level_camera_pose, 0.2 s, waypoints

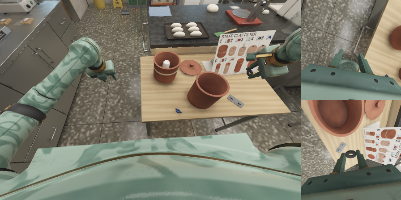R 474 349 341, 22 91 36, -9 -35 93, 32. L -222 421 365, -2 96 28, 98 -4 20, 46. Base. Camera 650, 0 88 48, 100 0 0
R618587335522591536491465593032 L445605341498596528598496520046 B500500500

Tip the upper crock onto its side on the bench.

R619587335522591536491465593022
